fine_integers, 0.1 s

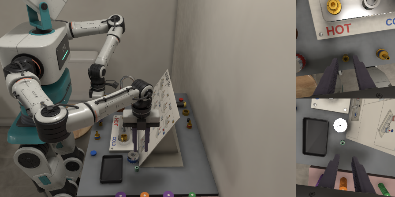R 471 -320 149, 0 0 -100, 100 -1 0, 30. L 277 10 54, 0 0 -100, -1 -100 0, 36. Base. Camera 443 -1059 840, 6 84 -53, 100 -5 3
47104,-32032,14916,22292,22130,-4,3000,27711,987,5437,31379,-174,-64,3581,0,0,0

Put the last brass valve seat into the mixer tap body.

47107,-32038,14909,22294,22128,-3,3000,27612,991,4637,31378,-169,-73,3581,-1,0,-1
